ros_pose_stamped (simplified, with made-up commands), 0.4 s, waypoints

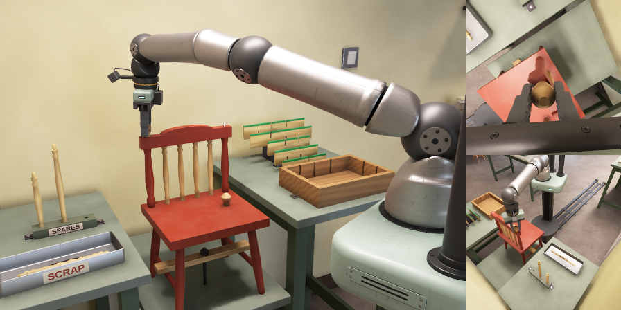R 769 111 280, 9 1 -100, 68 -73 5, 28. Base. Camera -215 820 585, 65 -70 -30, -74 -68 -1
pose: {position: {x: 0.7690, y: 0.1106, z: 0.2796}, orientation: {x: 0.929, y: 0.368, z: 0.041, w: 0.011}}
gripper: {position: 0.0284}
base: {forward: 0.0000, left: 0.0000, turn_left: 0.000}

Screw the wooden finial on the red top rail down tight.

pose: {position: {x: 0.7686, y: 0.1112, z: 0.2806}, orientation: {x: 0.982, y: 0.185, z: 0.040, w: -0.001}}
gripper: {position: 0.0395}
base: {forward: -0.0004, left: 0.0002, turn_left: 0.000}
